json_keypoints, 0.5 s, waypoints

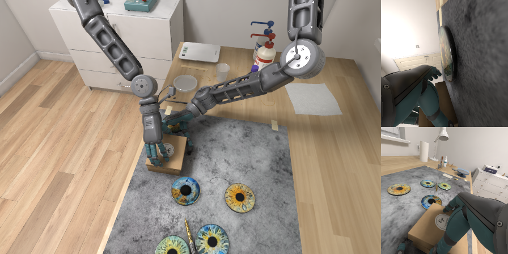R 528 45 857, -7 32 -95, 95 31 3, 96, tips 16 -14 121, 21 89 128, 3 109 124, -12 110 120. L 467 26 797, 85 20 -49, -25 97 -4, 96, tips 15 28 114, 21 -122 114, 4 -121 115, -13 -123 112. Base. Camera 863 287 1486, -57 -26 -78, -42 91 0
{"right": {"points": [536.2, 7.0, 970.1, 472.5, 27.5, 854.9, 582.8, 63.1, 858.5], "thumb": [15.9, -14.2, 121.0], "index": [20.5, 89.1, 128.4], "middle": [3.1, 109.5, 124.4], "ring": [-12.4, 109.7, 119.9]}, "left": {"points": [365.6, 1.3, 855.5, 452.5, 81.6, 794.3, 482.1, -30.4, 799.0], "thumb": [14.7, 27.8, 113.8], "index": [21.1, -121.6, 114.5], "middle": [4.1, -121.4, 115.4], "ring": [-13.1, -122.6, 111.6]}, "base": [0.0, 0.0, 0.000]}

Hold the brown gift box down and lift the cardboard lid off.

{"right": {"points": [529.7, -0.7, 955.8, 478.4, 20.7, 836.7, 573.3, 68.2, 852.7], "thumb": [13.4, -14.9, 120.2], "index": [20.6, 97.4, 126.0], "middle": [4.6, 101.4, 126.1], "ring": [-12.4, 109.0, 119.9]}, "left": {"points": [343.1, -3.8, 859.0, 429.5, 77.7, 798.6, 460.0, -34.1, 802.6], "thumb": [15.3, 27.6, 113.6], "index": [21.0, -121.1, 114.0], "middle": [4.1, -121.4, 115.3], "ring": [-13.0, -122.6, 111.6]}, "base": [0.1, -0.4, 0.000]}
